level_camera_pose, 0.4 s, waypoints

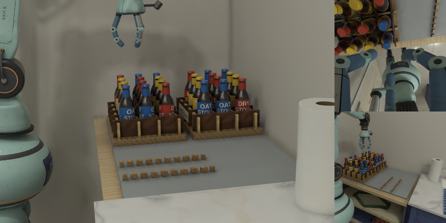R -119 163 1540, 0 100 0, -46 0 -89, 51, tips 0 -33 146, 29 17 146, -29 17 146. Base. Camera 511, -1 25 97, 100 3 0
R470541635500600500454500411051t500500500i500500500m500500500 B500500500

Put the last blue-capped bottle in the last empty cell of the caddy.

done
